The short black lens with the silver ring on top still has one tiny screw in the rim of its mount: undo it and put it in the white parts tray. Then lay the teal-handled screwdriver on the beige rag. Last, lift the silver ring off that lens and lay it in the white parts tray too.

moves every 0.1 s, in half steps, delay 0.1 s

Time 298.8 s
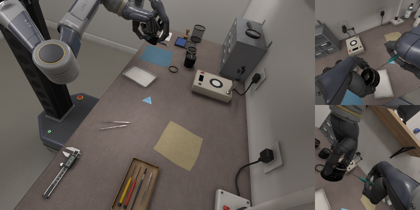C548 R510583410543589482590456499000t518535607i519554608m507545564r490543557l478542552e447575347 L513591435467591473408475531055t515487624i524417625m505417625r490457555l478458551e487588515

hold
hold
hold
hold
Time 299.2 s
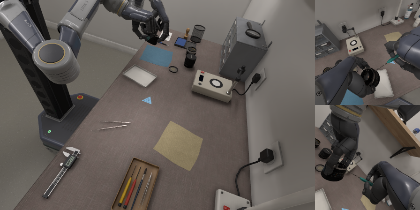C548 R510583410543589482590456499000t518535607i519554609m507545564r490543557l478542552e447575347 L513591435467591473408475531055t515487624i524417625m505416625r490457555l478458551e487588515

hold
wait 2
R497498499
R497498497e498494494
R496496495
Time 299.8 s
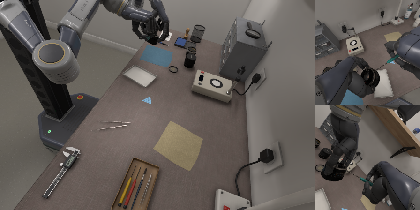C548 R510583410543589482590456499000t518535607i519554609m507545564r490543557l478542552e447575347 L513591435467591473408476531055t515487624i524417625m505417625r490457555l478458551e487588515

hold
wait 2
R498500501
R499500503
hold
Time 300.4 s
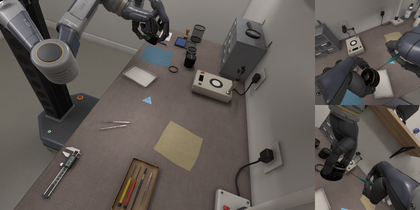C548 R509583410543589482590456499000t518535607i519554609m507545564r490543557l478542552e446574346 L513591435467591473408475531055t515487624i524417625m505417625r490457555l478458551e487588515

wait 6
R497498499
hold
R497496497
R495496498
R496496500
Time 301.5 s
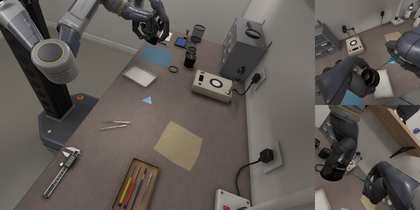C548 R509583410543589482590456499000t518535607i519554609m507545564r490543557l478542552e446574346 L513591435467591473408475531055t515487624i524417625m505417625r490457555l478458551e487588515

R499498503
R499500503
hold
R496500501
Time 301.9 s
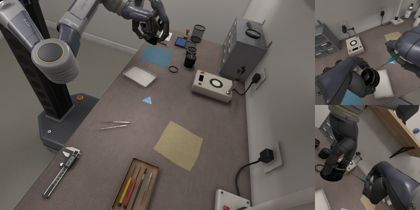C548 R509583410543589482590456499000t518535607i519554609m507545564r490543557l478542552e447574346 L513591435467591473408475531055t515487624i524417625m505417625r490457555l478458551e487588515

Rt500504499
hold
Lt504458487i497521497m502521495
hold
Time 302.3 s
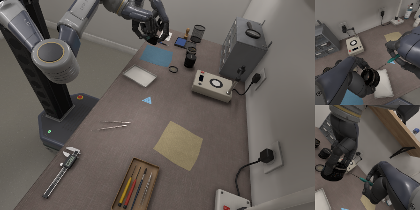C548 R509583410543589482590456499000t518535607i519554609m507545564r490543557l478542552e447574347 L513591435467591473408475531055t515487624i524417625m505416625r490457555l478458551e487588515

hold
hold
hold
R498498501
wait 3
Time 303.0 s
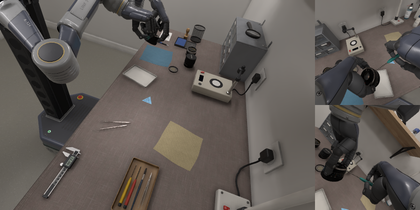C548 R509583410543589482590456499000t518535607i519554609m507545564r490543557l478542552e447574347 L513591435467591473408475531055t515487624i524417625m507416625r490457555l478458551e487588515

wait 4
Lt505458487
R498500501
hold
hold
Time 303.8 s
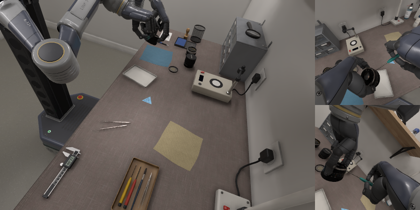C548 R510583410543589482590456499000t518535607i519554609m507545564r490543557l478542552e447574347 L513591435467591473408475531055t516487624i524417625m507416625r490457555l478458551e487588515

R496498501
hold
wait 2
R496500500497494486500
R496500500493490471500
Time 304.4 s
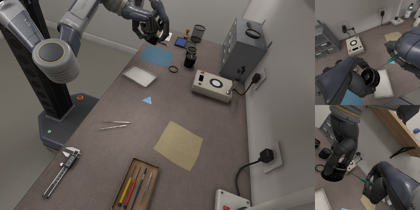C548 R510583411547587482588453501000t517535607i519554609m507545564r490543557l478542552e446575346 L513591435467591473408475531055t516487624i524417625m507416625r490457555l478458551e487588515

R496500500492488464500
R494500500492486464500e462520470
R494502500493486466500
R496502500493488466500
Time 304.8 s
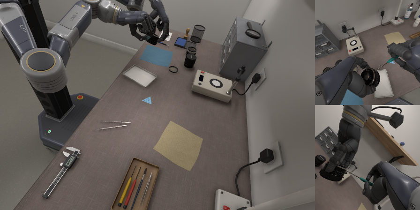C548 R510582410569570484572432513000t517535607i519554609m507545564r490543557l478542552e438580340 L513591435467591473408475531055t516487624i524417625m507416625r490457555l478458551e487588515

R496502500492488464500e460522475
R496500500492486464500
R496500500492486464500
R496500500492488464500e464520484
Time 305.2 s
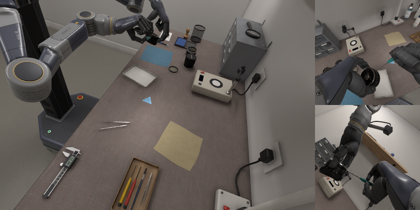C548 R510582411587548488550416523000t517535607i519554608m507545564r490543557l478542552e429585335 L513591435467591473408475531055t516487624i524417625m507416625r490457555l478458551e487588515

R497502499492488464500
R497500499492486464500
R497500499490486465500
R496500500490488465500e489500494
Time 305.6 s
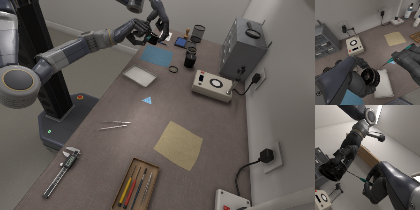C548 R510581411597523495523408532000t517535607i519554608m507545564r490543557l478542552e422589332 L513591435467591473408475531055t516487624i524417625m507416625r490457555l478458551e487588515

R496500501492488464500
R498500501492486464500
R498502501492486464500
R498500501492488464500 Lt505458487m499521494
